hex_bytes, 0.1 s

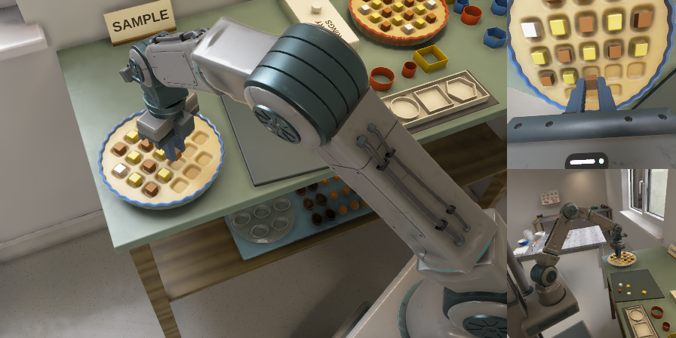R -143 759 590, -1 100 0, 56 0 83, 16. Camera 829, 0 81 58, 100 -1 0

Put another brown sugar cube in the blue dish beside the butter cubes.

8027FE850800800800DD7
